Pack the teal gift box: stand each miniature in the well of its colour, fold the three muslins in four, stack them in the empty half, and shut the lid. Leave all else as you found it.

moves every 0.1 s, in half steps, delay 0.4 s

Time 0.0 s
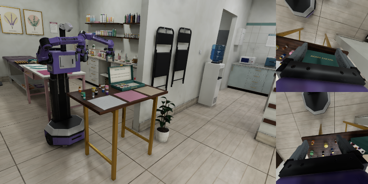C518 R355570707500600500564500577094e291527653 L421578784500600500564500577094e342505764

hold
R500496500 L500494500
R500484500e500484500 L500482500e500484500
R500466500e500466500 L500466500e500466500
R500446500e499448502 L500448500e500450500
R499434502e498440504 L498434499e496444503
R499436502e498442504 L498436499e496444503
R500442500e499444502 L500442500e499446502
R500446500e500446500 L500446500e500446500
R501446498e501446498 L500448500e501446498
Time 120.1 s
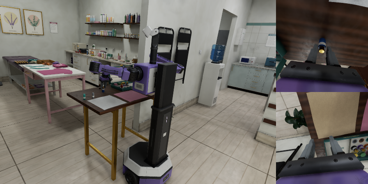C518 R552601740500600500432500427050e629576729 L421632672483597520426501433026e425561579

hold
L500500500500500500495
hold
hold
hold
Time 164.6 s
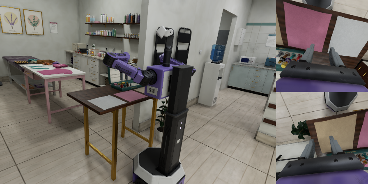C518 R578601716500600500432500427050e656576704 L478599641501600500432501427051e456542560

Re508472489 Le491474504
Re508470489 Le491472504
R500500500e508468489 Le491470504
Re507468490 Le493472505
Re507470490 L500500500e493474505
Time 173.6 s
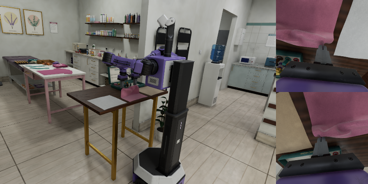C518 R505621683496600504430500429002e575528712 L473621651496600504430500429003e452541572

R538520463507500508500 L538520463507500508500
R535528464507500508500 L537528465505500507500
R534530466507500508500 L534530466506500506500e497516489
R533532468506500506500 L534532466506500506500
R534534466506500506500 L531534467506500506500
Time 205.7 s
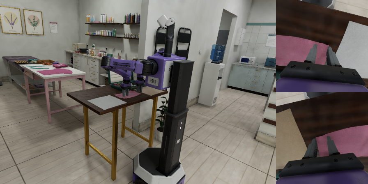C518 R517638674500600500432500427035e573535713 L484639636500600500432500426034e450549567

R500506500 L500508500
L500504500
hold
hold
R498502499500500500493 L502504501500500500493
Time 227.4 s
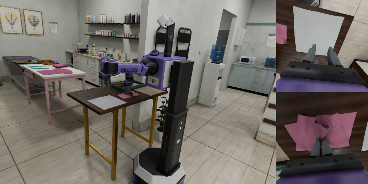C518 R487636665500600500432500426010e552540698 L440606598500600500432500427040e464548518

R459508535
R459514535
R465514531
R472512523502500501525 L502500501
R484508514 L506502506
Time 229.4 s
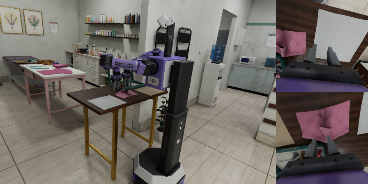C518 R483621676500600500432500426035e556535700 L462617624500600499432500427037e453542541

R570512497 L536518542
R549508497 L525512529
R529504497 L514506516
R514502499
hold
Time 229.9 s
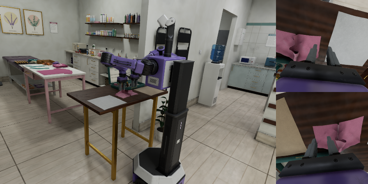C518 R505624675499600500432500426035e569529709 L475623637500600499432499427034e451541561

hold
hold
R501512498 L504510500
R502526496 L508524502
R502546492e482526499 L516546504e498526517
R501562489e478536499 L519562503
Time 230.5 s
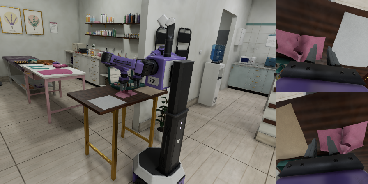C518 R510624675500600500432500426035e573528711 L477624640500600500432500427034e451540566

R503568490e476540498 L519568503
R502564492e479536498 L514564503
R503554495e483530498 L508554502
R502544496e488526501 L504544500
R501530498 L503532499
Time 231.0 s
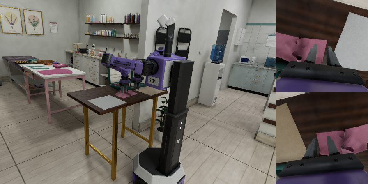C518 R510632673500600500432500426035e571531711 L480632641500600500432500426034e451544569

R500520500 L500520500
R499514502 L500514500
R500510500 L500510500
hold
R501504498500500500497
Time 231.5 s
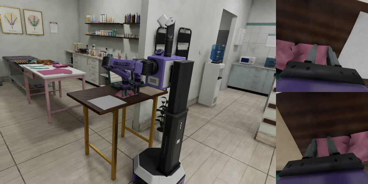C518 R510642672500600500432500426035e567537710 L481642641500600500432500427034e451549572

hold
hold
hold
hold
hold
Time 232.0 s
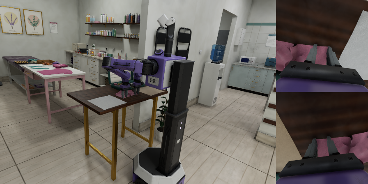C518 R510643672500600500432500426032e566538710 L481643641500600500432500426034e451550573

R498504499500500500496 L502504501500500500494
R497504496500500500490 L504504502500500500490
R496504495 L504504505
R496504495500500500493 L506504506500500500491
R496504495 L506504506
R496504495498500499495 L506504506498500499495
R494504494 L506504506
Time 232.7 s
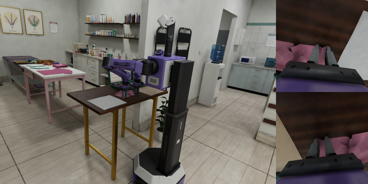C518 R510643672500600500432500426022e566538710 L481643641500600500432500426024e451550573

R494504494498500499495 L504504505498500499495
R495504493500500500495 L504504505500500500495
R494504494 L504504505
R496504495
L503504504
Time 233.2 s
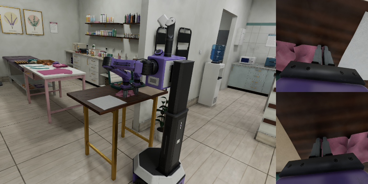C518 R509643671500600500432500426002e565538709 L483643642500600500432500427003e451550574

hold
hold
hold
hold
R500496500 L498496499
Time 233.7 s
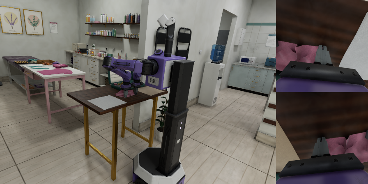C518 R508643670500600500432500426002e564538708 L483643643499600500432500427003e451550576

R501488503 L498488499
R502474505 L496474500
R503460506e520480509 L496460500
R505446507 L495446497
R507436508 L495436497e496472473
R508430511 L493430496
R508428511 L493428496
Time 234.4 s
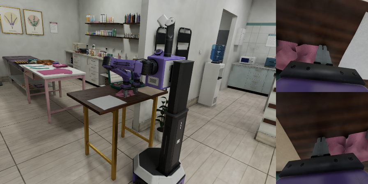C518 R508642671500600500432500426002e565537709 L483642643500600500432500426002e451549575

R508428511e532462504 L493426496
R509426509e532464504 L494426494
R510426507e533466502 L497428494
R510428503e531464501 L499428493
R512432499e529466497 L503432490
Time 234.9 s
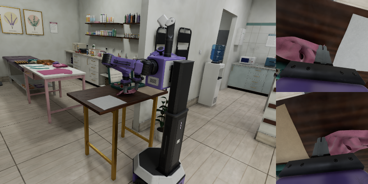C518 R510629673499600500432500426002e571530710 L482629643500600500432500426002e451543571

R513434493e527466496 L506434489
R515438492e526468494 L509438487
R517440489e524468493 L515440485
R519442485e524470493 L517442484
R518442483e524470493 L518442483
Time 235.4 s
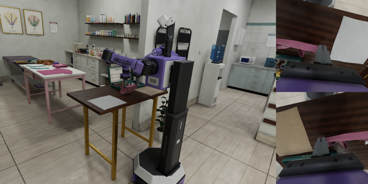C518 R511614674499600500432500426002e578522711 L481614641500600500432500427002e452535566

R518442483e524472490 L518442483
R518442483e524472490 L518442483
R518442483e524472488 L518444483
R518442483e524472488 L518444483
R518442483e524472488 L518444483
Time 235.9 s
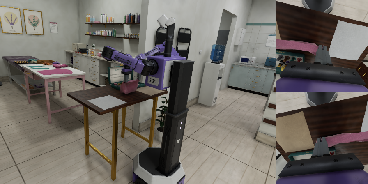C518 R515601671500600500432500426002e583516710 L484601638500600500432500427002e453529562

R518444483e524474488 L518442483
R518448483e522476489 L517446484
R517452484e520480488 L516452486
R513460489e516484491 L513462489
R509472491e511490492 L509472491
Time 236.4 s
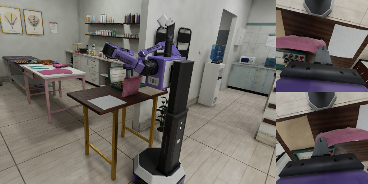C518 R518589668499600500432500426002e589510707 L487590635500600500432500427002e456523558

R505482496 L505482496
hold
hold
L500500500
hold
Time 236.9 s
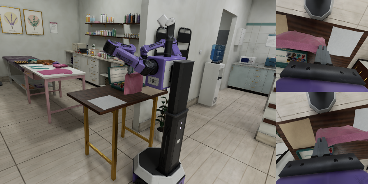C518 R522580665500600500432500426002e593506705 L491580632500600500432500427002e458519555

hold
hold
hold
hold
hold
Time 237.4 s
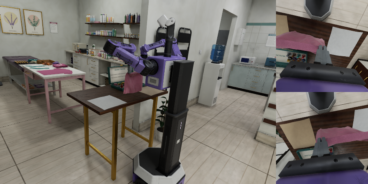C518 R522579665500600500432500426002e593505705 L491579632500600500432500427002e458519555

hold
hold
R504506497 L502506496
R505514496 L505514496
R508528493 L508528493
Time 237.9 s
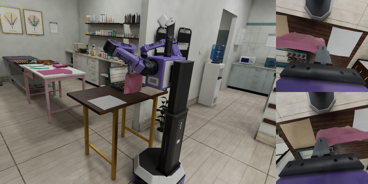C518 R522579665500600500432500426002e593505705 L491579632500600500432500427002e458519555

R509538491 L509538491
R510546490 L510546490
R508550493e484516509 L508548493e487524502
R495546504e480520512 L495546504
R482538517e478522511 L482538517
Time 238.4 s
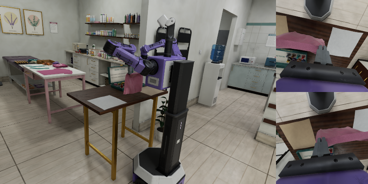C518 R523581664500600500432500426002e593506705 L491581631500600500432500427002e458519555

R468530530e477522508 L469530529
R463526535e477522508 L463526535
R462524537e477522508 L463526535
R464528533e476522507 L464528533
R467532532e476524507 L465532531
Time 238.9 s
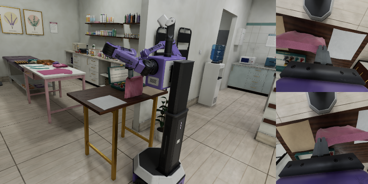C518 R523590664500600500432500426002e590509707 L492590631500600500432500427002e456523556

R469536529e476526507 L466536529
R471540528 L470540527
R471542528 L471542528
R471542528 L472542526
R470540527 L472540526
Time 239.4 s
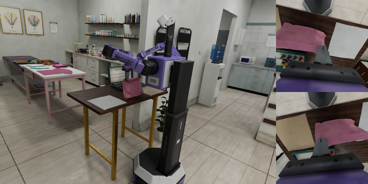C518 R515596671500600500432500426002e585513709 L484596638500600500432500427002e454527561

R472538526 L472538526
R476538523 L474536523
R481530519 L478530520
R485522515e486522504 L485524515
R491512509 L491512509
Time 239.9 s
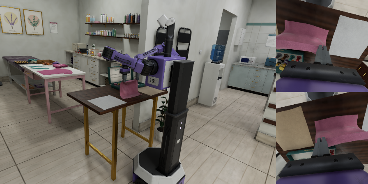C518 R509604677500600500432500426002e580519710 L478604644500600500432500427002e453531566

hold
hold
hold
hold
hold
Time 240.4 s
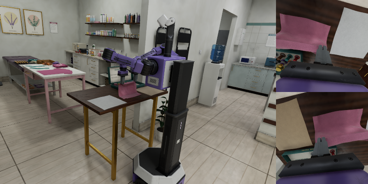C518 R505610680500600500432500426002e576523710 L474610647500600500432500427002e452534569

L500500500
hold
R499504502 L499504502
R495510504 L495510504
R491520509 L491520509e496520507
R486530513 L486530513e496524512
R483540516 L482538517
R479544518 L479546518
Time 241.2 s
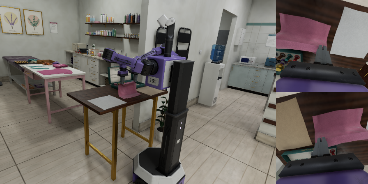C518 R505611681500600500432500426002e576523711 L474611648500600500432500427002e452534569

R482548517 L480548516
R485548515 L484548512
R495546504e487528502 L495546504
R506540494e494522503 L506540494
R516536486e498516504 L516538486
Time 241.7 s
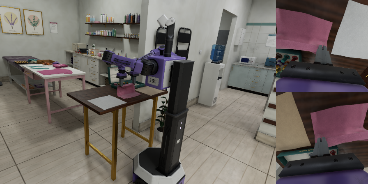C518 R501618684500600500432500426002e573527711 L470618651500600500432500427002e452538572

R522534480e498514504 L522534480
R525532479 L523532478
R523532478 L523532478
R523530478 L523530478e498514492
R523528478 L524528477e498516492
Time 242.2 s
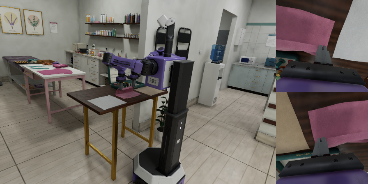C518 R502627683500600500432500426002e571532711 L470627650500600500432500427002e452542574

R526526477 L524526477
R526524477 L526522477
R526522477 L526522477
R524522477 L526520477
R522518480 L522520480
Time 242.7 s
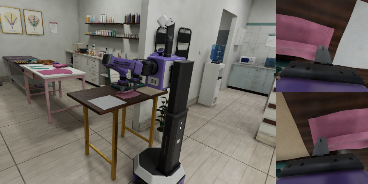C518 R506633679500600500432500426002e570534711 L475633646500600500432500427002e451545573

R518516483 L518516483
R513510489 L511510488
hold
hold
hold
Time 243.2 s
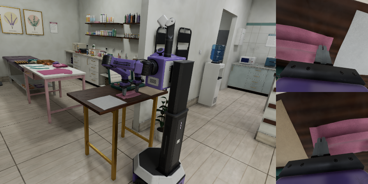C518 R511638675500600500432500426002e570534711 L480638641500600500432500426002e451547572

R505504496 L505504496
R509506491 L510508494
R516510486 L515510490e499512497
R519512485 L518512487
R520512484 L517512484
R520512484e497506501 L516514486
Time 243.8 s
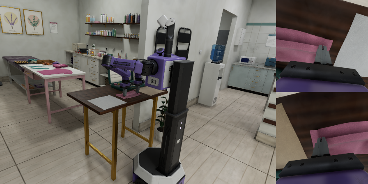C518 R513639673500600500432500426002e570534711 L481639640500600500432500427002e451547571

R516512486e498510504 L513514489
R512514490e498510504 L511514492
hold
R503506499500500500511 L501504498500500500511
R504502502 L497502496
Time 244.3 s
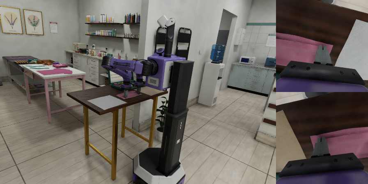C518 R516641670500600500432500426002e569535711 L485641638500600500432500426002e451549571

R506500506500500500514 L495500493500500500514
R507500508 L493500492
R507500508500500500507 L493500492500500500507
R507500508 L492500494
R507500508500500500507 L493500492500500500507
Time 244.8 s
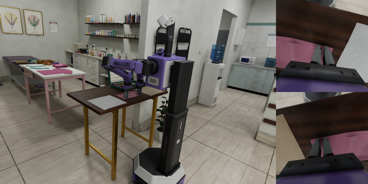C518 R518643669500600500432500426013e569536711 L486643637500600500432500427013e451549571

R507500508 L493500492
R506500506 L493500492
R504500505
R504498502 L496498498
R502486501 L497486501
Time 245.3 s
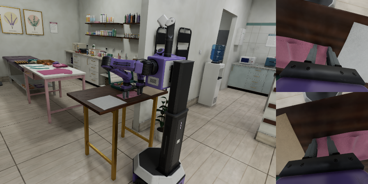C518 R519643671500600500432500426034e571536712 L484643635500600500432500427034e450549569

R499470502500500500504 L497470501500500500504e499490488
R496448503 L496448503e500478484
R492432502500500500505e521466500 L495430502e501470478
R478426495e511466492 L482422495e500464466
R459430487e492472485 L466422484e502466449
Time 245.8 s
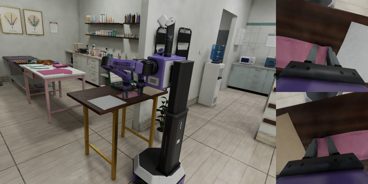C518 R520642672500600500432500426034e572535713 L483642634500600500432500427034e450549568

R434444476e463482471 L445428468e505474428
R412458464e441494462 L426436456500500500503e507482411
R402470459e431504456 L419446448e511492408
R405474458e432508454 L419452448e514498414
R425480467e446510462 L434462458498500499500
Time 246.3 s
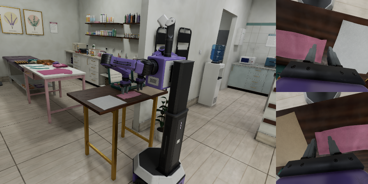C518 R517630672499600500432500426040e574528712 L481629634500600500432500427038e450543562

R444486477 L453470470
R468492487 L473482483
hold
hold
R500500500500500500500
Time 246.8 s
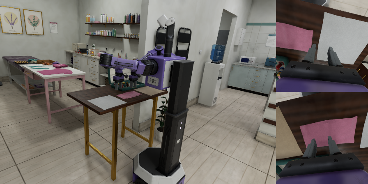C518 R499623664500600500432500426040e562528703 L465618624500600501432501427041e453541544

hold
hold
R499514502500502500500
R498528504500504500504
R494552508500506500500
R493568510500508500500e480540496
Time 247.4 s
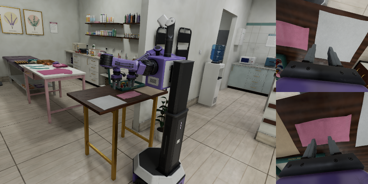C518 R495622663500600500432500426040e559529701 L462616622500600500432500427041e453541541

R492574507e480550499
R494570506
R496560503
R499552502
R502538501
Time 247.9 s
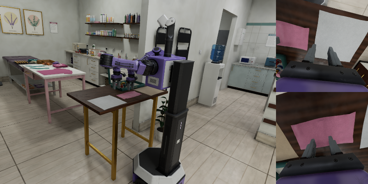C518 R494630664500600500430500429044e557532701 L462616622500600500432500427041e453541541

R500526500
R500516500
R500512500
hold
hold
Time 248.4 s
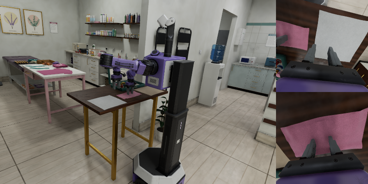C518 R493642664500600500429500430044e554540700 L462616622500600500432500427041e453541541

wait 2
R502504501500500500494
hold
R502504501500500500494
hold
R500504500500500500493
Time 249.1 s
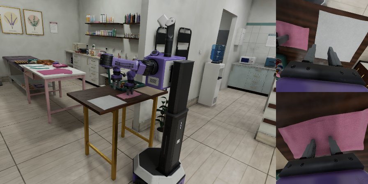C518 R493643664500600500429500429044e553541699 L462616622500600500432500427041e453541541

hold
hold
hold
R502504501500500500494
hold
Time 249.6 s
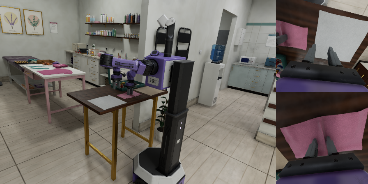C518 R493643664500600500429500429032e553541700 L462616622500600500432500427041e453541541

hold
hold
R502504501500500500494
hold
hold
hold
